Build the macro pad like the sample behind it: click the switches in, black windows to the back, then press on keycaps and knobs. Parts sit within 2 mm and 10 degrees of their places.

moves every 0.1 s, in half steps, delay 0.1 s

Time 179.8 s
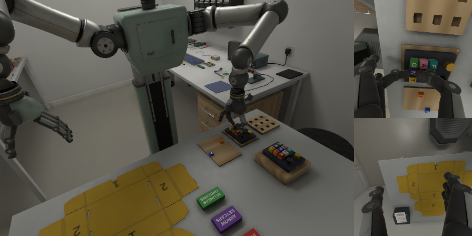C535 R395585357500600500589500546126t500425645i523574647m500574647r477574647e362494423 L554643433500600500547500412010t500515630i523422645m500488632r477422645e599536479

Li500490495m500497500r500490495
Lt500501499i500483491m500498499r500486492
Li500484490r500483489
L500494502i500488491r500487491
L500484502i500492493r500489492
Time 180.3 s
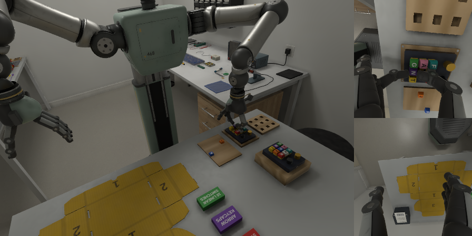C535 R395585357500600500589500546126t500425645i523574647m500574647r477574647e362494423 L554643433500600500547500412013t500516629i523406637m500485631r477410638e599536479

L495480495i500490492r500493494
L484482485
L470488470r500498498
L455494453
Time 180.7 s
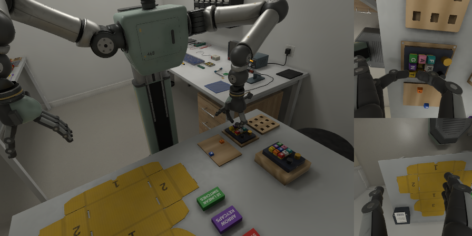C535 R395585357500600499589500546126t500425645i523574647m500574647r477574647e362494423 L552640431500600500547500412014t500516629i523400632m500485631r477399630e598535478

L443502444i500498498
L442510442
L451518450e453512442
L464528464
